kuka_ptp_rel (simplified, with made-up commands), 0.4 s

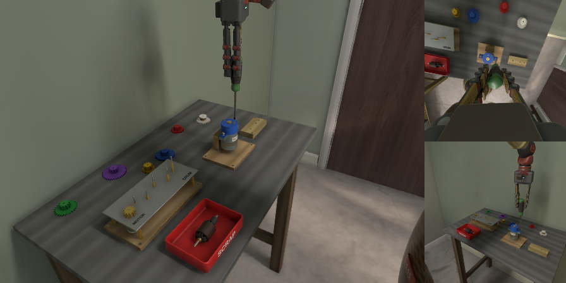R joints 32 27 24 68 0 61 -30, 620 -360 268, 0 1 -100, -4 -100 -1, 32. Torso joints 260. Camera 440 419 550, 26 -80 -55, -96 -29 -3

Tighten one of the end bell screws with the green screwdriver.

PTP_REL {A1 0.15, A2 -0.42, A3 0.13, A4 0.48, A5 0.16, A6 -0.25, A7 -47.97}
GRIP(0.3)
